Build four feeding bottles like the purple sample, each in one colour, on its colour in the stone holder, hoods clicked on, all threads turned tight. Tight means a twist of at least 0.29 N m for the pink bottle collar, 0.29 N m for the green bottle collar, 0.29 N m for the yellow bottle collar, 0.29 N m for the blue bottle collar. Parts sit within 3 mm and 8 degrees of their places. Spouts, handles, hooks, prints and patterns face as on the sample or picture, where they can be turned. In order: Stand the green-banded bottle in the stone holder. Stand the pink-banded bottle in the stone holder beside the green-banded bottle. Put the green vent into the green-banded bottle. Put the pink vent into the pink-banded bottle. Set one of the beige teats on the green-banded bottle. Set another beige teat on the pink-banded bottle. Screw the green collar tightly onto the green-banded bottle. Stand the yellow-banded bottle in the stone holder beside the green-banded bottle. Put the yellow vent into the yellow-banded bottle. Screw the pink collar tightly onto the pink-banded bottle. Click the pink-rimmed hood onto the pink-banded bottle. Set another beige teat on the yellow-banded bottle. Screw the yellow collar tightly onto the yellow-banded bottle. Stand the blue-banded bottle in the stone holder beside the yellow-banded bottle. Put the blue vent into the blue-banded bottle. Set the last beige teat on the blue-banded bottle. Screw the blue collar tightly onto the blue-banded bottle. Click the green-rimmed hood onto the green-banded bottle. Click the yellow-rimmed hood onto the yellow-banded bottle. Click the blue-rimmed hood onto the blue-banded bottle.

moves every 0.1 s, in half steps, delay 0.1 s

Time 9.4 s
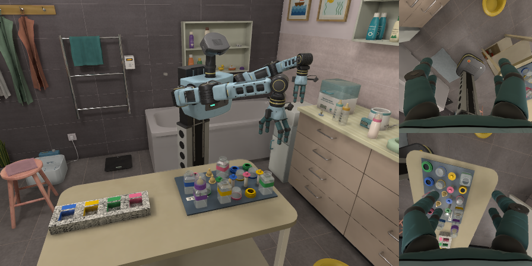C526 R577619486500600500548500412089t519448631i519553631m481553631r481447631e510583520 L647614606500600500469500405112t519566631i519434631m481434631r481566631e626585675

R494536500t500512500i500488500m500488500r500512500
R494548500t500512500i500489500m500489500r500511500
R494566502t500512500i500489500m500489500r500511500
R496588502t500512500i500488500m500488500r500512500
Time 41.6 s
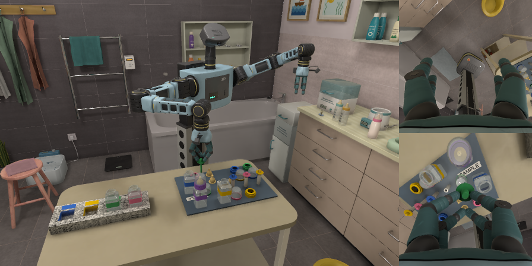C526 R499642484501600500403501523017t518483631i519516631m481506630r481494630e433590520 L647601606500600500469500405112t519566631i519434631m481434631r481566631e626573675

R322496449
R322496449e443512565 Le501500497
R322498449
R322498449
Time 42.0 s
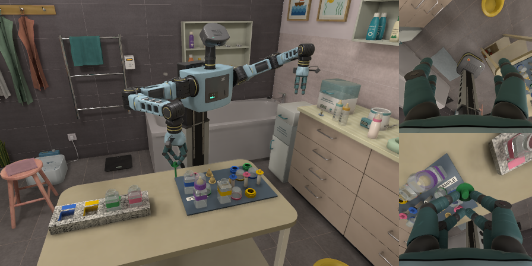C526 R471641476501600500403501523017t518483631i519516631m481506630r481494630e421591532 L647601605500600500469500405112t519566631i519434631m481434631r481566631e626573674

R322498449
R322498449
R323498451
R331498454e503500501
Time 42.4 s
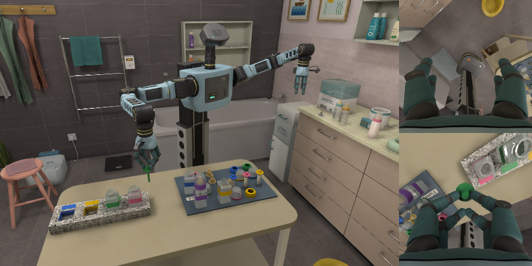C526 R444641468501600501403501523017t518483631i519516631m481506630r481494630e416592538 L647601605500600500469500405112t519566631i519434631m481434631r481566631e627573674

R341500458e508502488
R363504462
R385506470
R415510477
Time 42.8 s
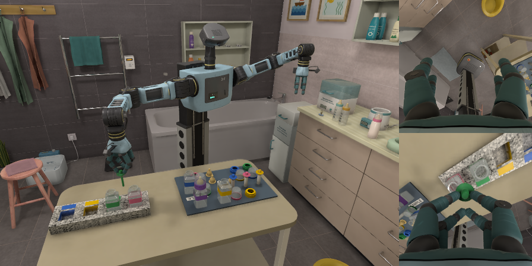C526 R420641461502600501403501523017t518483631i519516631m481506630r481494630e417592537 L646601605500600500469500405112t519566631i519434631m481434631r481566631e627573674

R442510485
R465508493
hold
hold
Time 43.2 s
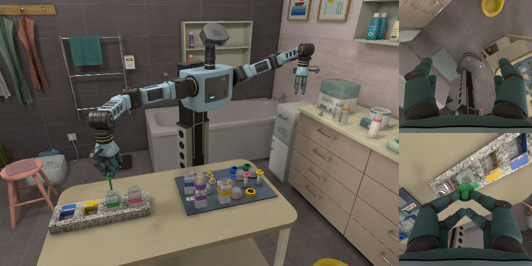C526 R411643458501600501403501523017t518483631i519516631m481506630r481494630e420592534 L646601605500600500469500405112t519566631i519434631m481434631r481566631e627573674

R499500503499500503500
hold
hold
hold
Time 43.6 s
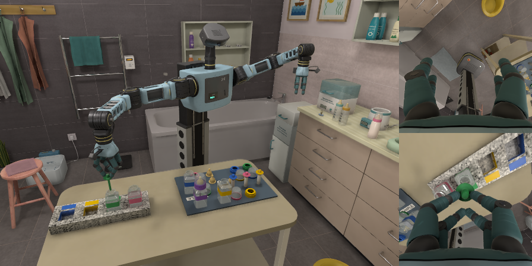C526 R410643458500600500403500523017t518483631i519516631m481506630r481494630e420592534 L646601605500600500469500405112t519566631i519434631m481434631r481566631e627573674

R498510501
R496526500
R496550500499500498500
R498568501
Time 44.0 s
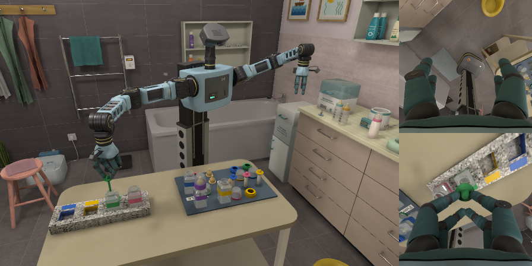C526 R410646458500600500403500523017t518483631i519516631m481506630r481494630e420592534 L646601605500600500469500405112t519566631i519434631m481434631r481566631e627573674

R498570501
R499564503
R499548503
R502532504
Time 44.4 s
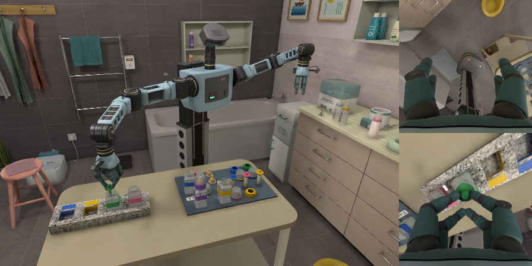C526 R410657457500600500403500523017t518483631i519516631m481506630r481494630e420592533 L646601605500600500469500405112t519566631i519434631m481434631r481566631e627573674

R502518504
hold
R499502503
hold
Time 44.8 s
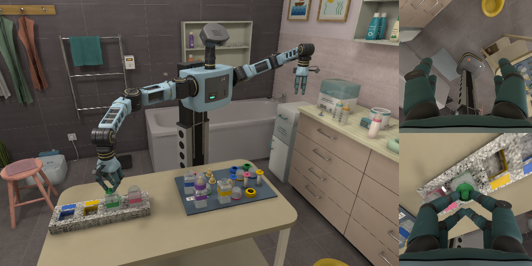C526 R410660458500600500403500523017t518483631i519516631m481506630r481494630e421592533 L646601605500600500469500405112t519566631i519434631m481434631r481566631e627573674

hold
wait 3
R502496504
hold
hold
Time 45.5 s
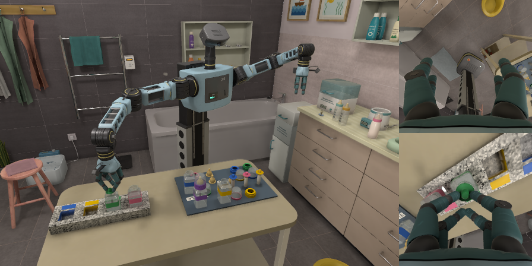C526 R410660458500600500403500523017t518483631i519516631m481506630r481494630e421592532 L646601605500600500469500405112t519566631i519434631m481434631r481566631e627573674

hold
Rt500508497i500487495m500490495r500510495
R501496502t500504498i500492497m500497497r500503497
R501494502t500497500i500502499m500510500r500490500
R501490502t500492500i500509500m500519501r500481501
R503482503t500491501i500511501m500518502r500482502
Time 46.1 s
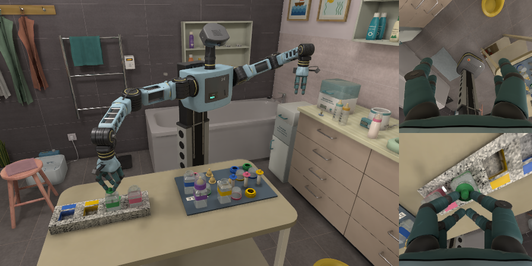C526 R410659458500600500403500523018t518482630i519516630m481510630r481490630e420592533 L646601605500600500469500405112t519566631i519434631m481434631r481566631e627573674

R507476506
R519466509i500504500
R533460512i500501500
R556458520t501500500e484502524
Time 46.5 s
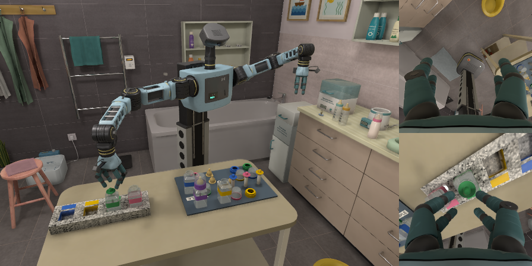C526 R412656458500600500403500523036t518474631i519526631m481525631r481475631e420592534 L646601605500600500469500405112t519566631i519434631m481434631r481566631e627573674

R581462527e485504526
R609470537e482504525
R631478543e487504521
R649490550e494506511
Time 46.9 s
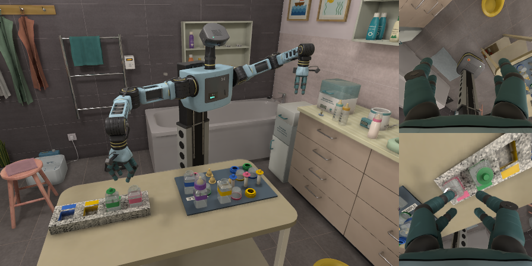C526 R425650462500600499403500523036t519474631i519526631m481525631r481475631e417592538 L646601605500600500469500405112t519566631i519434631m481434631r481566631e627573674

R661496554t499500500
R669502555
R673504555
R674504557
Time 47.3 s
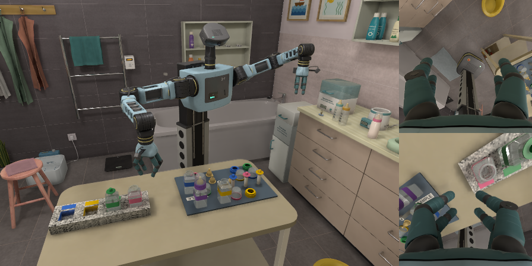C526 R450650469499600499403499523036t518474631i519526631m481525631r481475631e416593539 L647601605500600500469500405112t519566631i519434631m481434631r481566631e627573674

R674504557
R674504557
R672504558
R672506558
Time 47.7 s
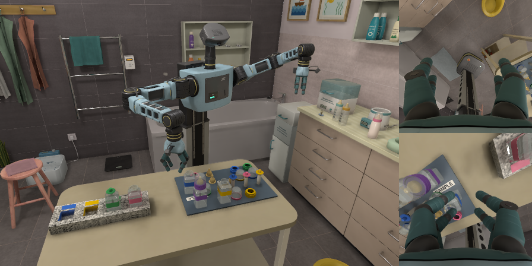C526 R477650477499600499403499523036t518474631i519526631m481525631r481475631e421592532 L647601605500600500469500405112t519566631i519434631m481434631r481566631e627573674

R674504557
R674506557
R674504557e613492424 Le500500500
R672504558e627490429
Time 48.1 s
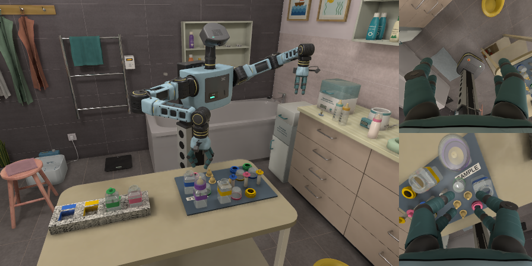C526 R504651485499600500403500523036t518474631i519526631m481525631r481475631e433591520 L647601605500600500469500405112t519566631i519434631m481434631r481566631e627573674

R671504556e637490438
R671508556e650492448
R670516554
R659530553
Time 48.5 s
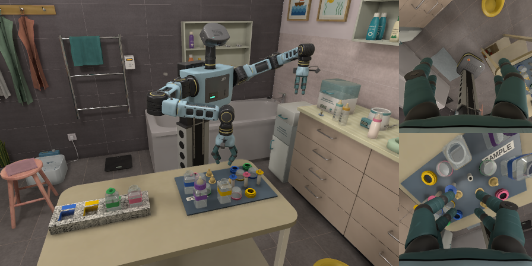C526 R531652494499600500403499523036t518474631i519526631m481525631r481475631e453590510 L647602605500600500469500405112t519566631i519434631m481434631r481566631e626573674

R641546547
R609562537
R576570527
R544564516
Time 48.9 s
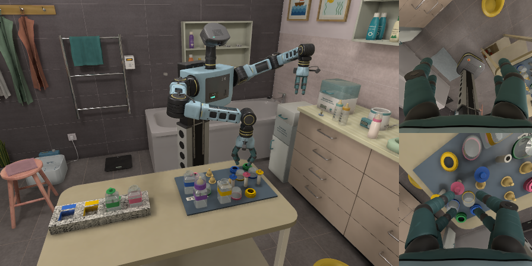C526 R553659500499600500403499523036t518474631i519526631m481525631r481475631e475592506 L647602606500600500469500405112t519566631i519434631m481434631r481566631e626573675

R521552509
hold
R501516502
R498506501
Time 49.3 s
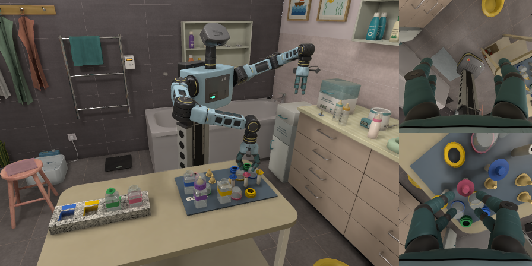C526 R557667502500600500403500523036t518474631i519526631m481525631r481475631e482596507 L647602606500600500469500405112t519566631i519434631m481434631r481566631e626573675

hold
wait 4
R496500500
hold
hold
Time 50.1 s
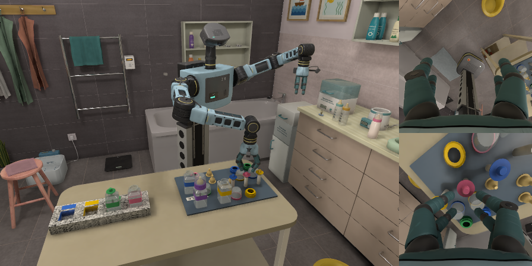C526 R557668502500600500403500523036t518474631i519526631m481525631r481475631e482596507 L647602606500600500469500405112t519566631i519434631m481434631r481566631e626573675

hold
hold
R497508499
R497516497
R497522497
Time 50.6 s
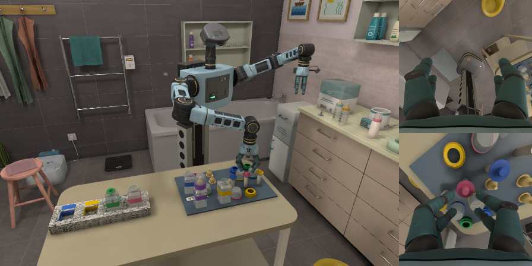C526 R557668501500600500403500523036t518474631i519526631m481525631r481475631e482596507 L647602606500600500469500405112t519566631i519434631m481434631r481566631e626573675

R497520499
hold
hold
hold
